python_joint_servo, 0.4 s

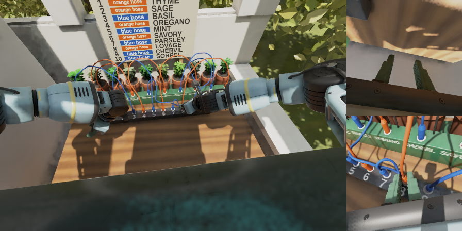R joints 94 31 -123 88 24 -23 80, 583 -121 60, 60 38 -70, 53 -85 -1, 14. L joints 95 24 -119 86 68 -101 -22, 468 293 90, -1 71 -70, -100 -1 0, 40. Torso joints 503. Base. Camera 106 -9 620, 59 -7 -80, -12 -99 0
right.servo_j([1.640, 0.534, -2.145, 1.529, 0.410, -0.397, 1.402])
right.gripper.move(0.014)
left.servo_j([1.657, 0.425, -2.068, 1.493, 1.185, -1.758, -0.388])
left.gripper.move(0.040)
torso.move(0.503)
base.move(0.000, 0.000, 0.000)

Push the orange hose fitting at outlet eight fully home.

right.servo_j([1.625, 0.533, -2.138, 1.519, 0.400, -0.396, 1.403])
right.gripper.move(0.000)
left.servo_j([1.656, 0.424, -2.068, 1.491, 1.185, -1.757, -0.390])
